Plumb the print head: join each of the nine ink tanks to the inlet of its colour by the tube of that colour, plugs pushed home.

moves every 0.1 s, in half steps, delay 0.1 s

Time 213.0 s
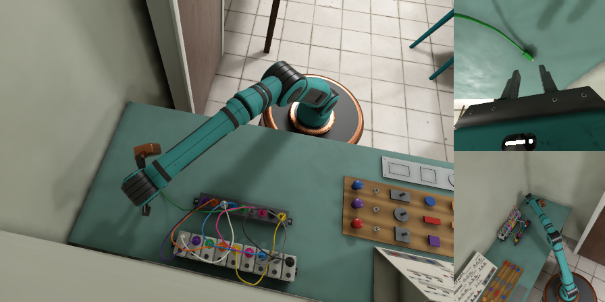C566 R437740328491591541403501477039

R500498500
hold
hold
R503498500504500502500
R503502500511500505500
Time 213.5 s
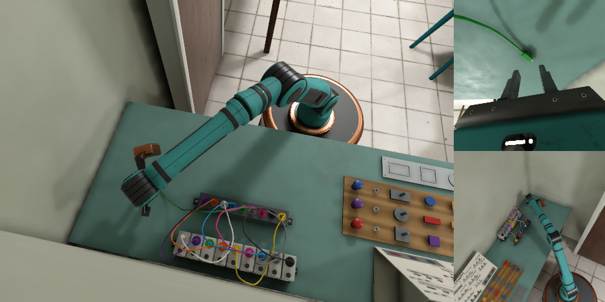C566 R437740328490591541403500477039

R503512498527500507500
R503526498551500513500
R504536495563500516500
R504540495564500518500
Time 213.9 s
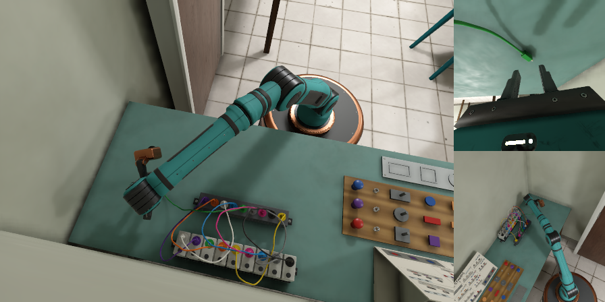C566 R437742328488584552403500477039

R503536498549500514500
R504528499530500508500
R504518502
R504508502506500501461
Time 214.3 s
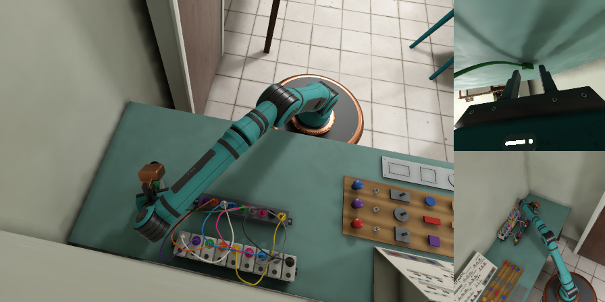C566 R437748327482565574403500477039

hold
hold
hold
hold
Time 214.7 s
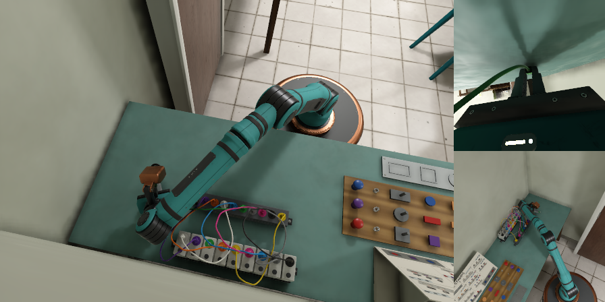C566 R437750327482561577403500477012

hold
hold
hold
R503484500497500500500
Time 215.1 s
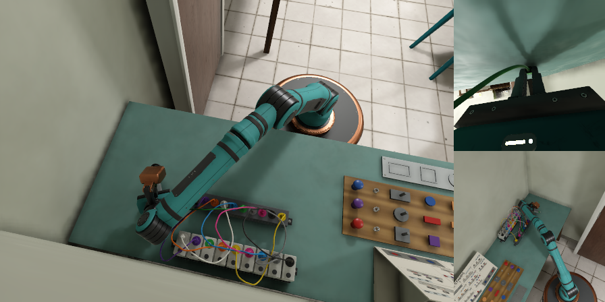C566 R437750327482561577403500477012

R502468503493500497500
R504434505479502495500
R504404505463502492500
R504378502442504488500
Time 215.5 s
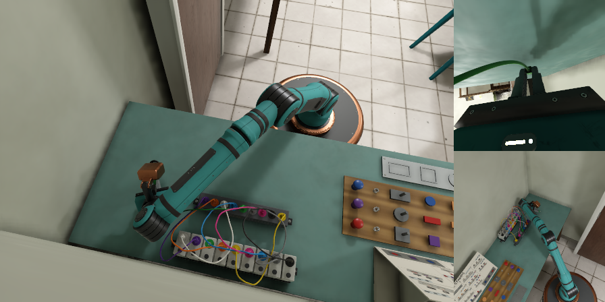C566 R437744327483566573403500477012

R506362498427504484500
R508358497418504482500
R510356493416504482500
R520362483417506484500
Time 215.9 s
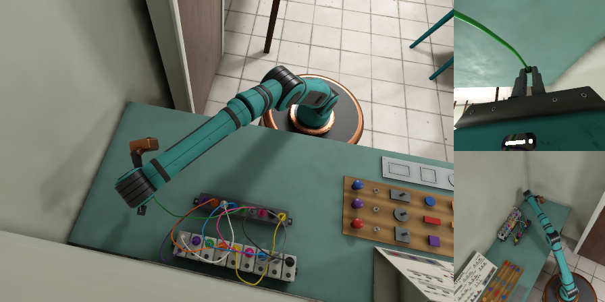C566 R438723327491591541402500480012

R532372469420508484500
R560392442426512487500
R584410418432514487500
R604424398437518491500
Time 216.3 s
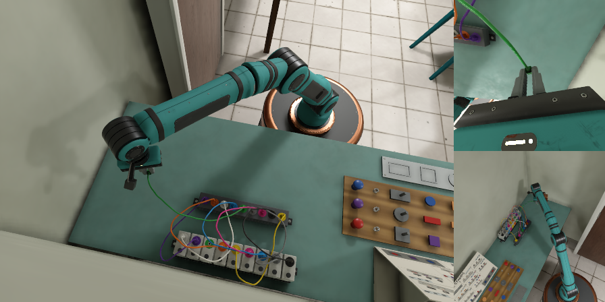C566 R444703321500600498401499485011

R614432388440518492500
R617436386439520494500
R616442387440520496500
R607460398446518497500
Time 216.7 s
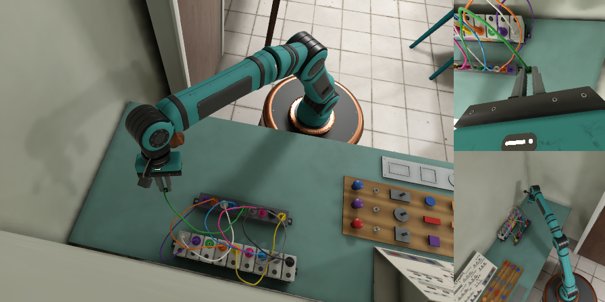C566 R461692303501594465400499495011

R592488412454514498500
R564534439470510499500
R541576461483506500500
R523606481
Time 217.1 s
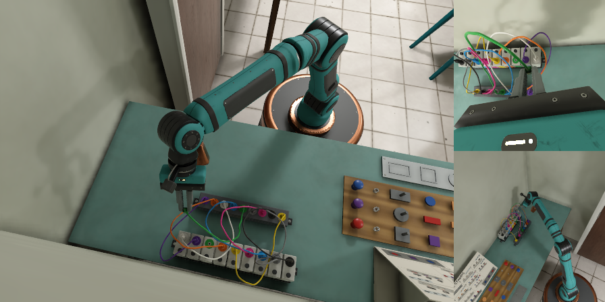C566 R475691289498582443400500504011

R516614488
R514602492
R514582492
R518554487
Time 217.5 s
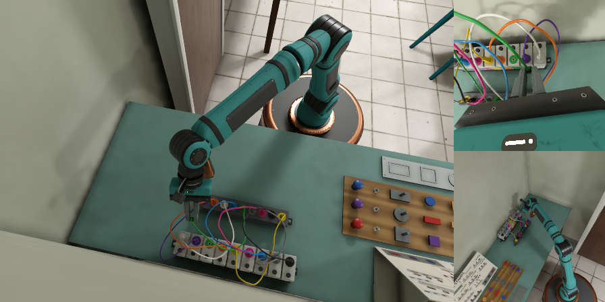C566 R477709286497581442400500504011

R526532479
R537518469
R544514461
R546514457
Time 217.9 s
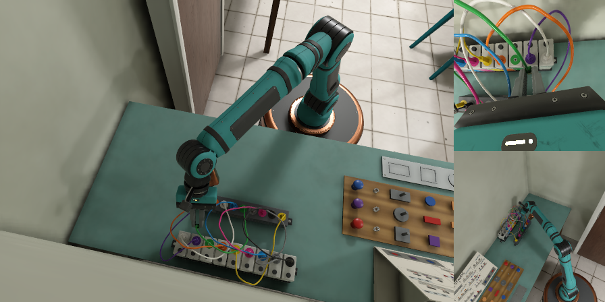C566 R481716282497581442400500504011

R543514457
R535514460
R529514462
R519512472
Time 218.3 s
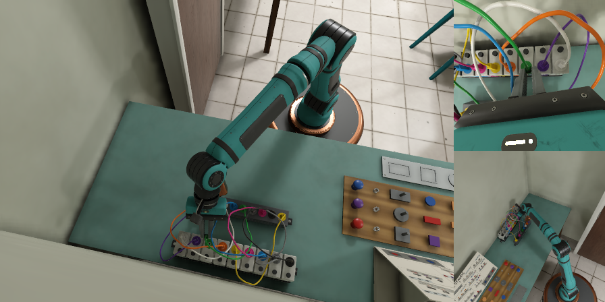C566 R488718275497582442400500504011

R509508481
R504504492
R503502498
hold
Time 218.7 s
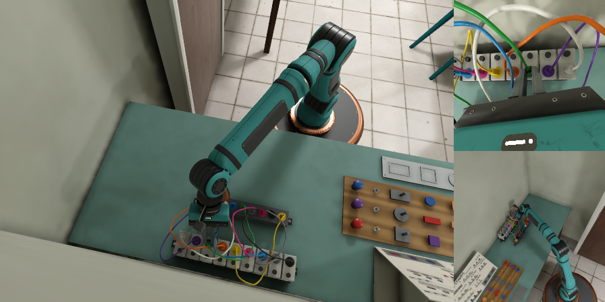C566 R489720272497581442400500504011

hold
hold
R503502500497500500500
R503508500496500501500
R503514500
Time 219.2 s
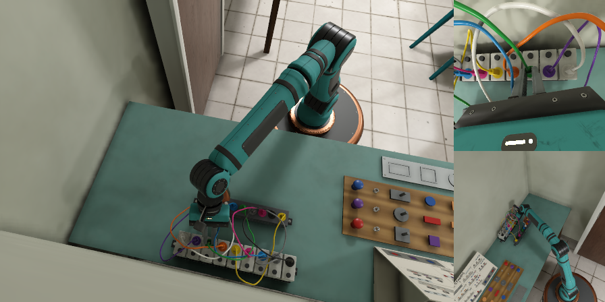C566 R489721272497581441400500504011

R504518502
R503522500
R503526500
R503528500
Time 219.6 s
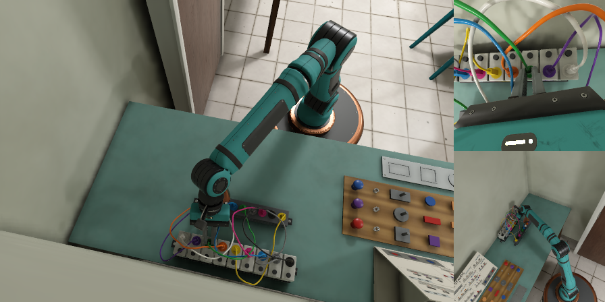C566 R489722272496579439400499505011

R503526500
R503522500503500498500
hold
hold
